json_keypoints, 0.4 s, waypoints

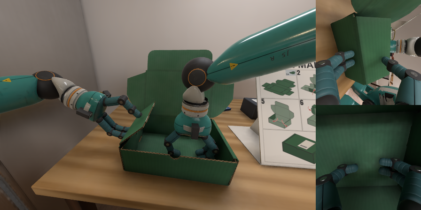R 454 -40 2, 0 0 -100, 0 -100 0, 43, tips 0 -30 130, 12 30 131, -12 29 131. L 461 123 97, 8 -88 -46, -16 -47 87, 62, tips 0 39 141, 12 -39 142, -12 -40 143. Base. Head 8 23. Camera 198 13 271, 91 13 -39, 14 -99 0
{"right": {"points": [453.5, -39.8, 122.4, 453.8, -9.1, 2.3, 454.1, -71.7, 2.6], "thumb": [0.0, -30.3, 129.6], "index": [11.5, 29.5, 130.6], "middle": [-11.5, 29.3, 130.6]}, "left": {"points": [452.0, 228.7, 152.5, 454.9, 103.5, 132.8, 467.8, 141.8, 61.7], "thumb": [0.0, 39.2, 141.1], "index": [11.5, -39.5, 142.3], "middle": [-11.5, -39.7, 142.6]}, "base": [0.0, 0.0, 0.000], "head": [0.139, 0.401]}

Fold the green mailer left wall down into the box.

{"right": {"points": [453.4, -43.2, 109.2, 452.8, -8.6, -10.7, 453.4, -76.8, -10.9], "thumb": [0.0, -31.3, 130.6], "index": [11.5, 28.1, 132.7], "middle": [-11.5, 39.2, 136.4]}, "left": {"points": [450.4, 199.6, 164.7, 460.6, 95.0, 101.5, 467.5, 129.2, 65.8], "thumb": [0.0, 23.4, 136.4], "index": [11.5, -27.0, 140.5], "middle": [-11.5, -27.3, 141.2]}, "base": [0.0, 0.1, 0.000], "head": [0.137, 0.401]}
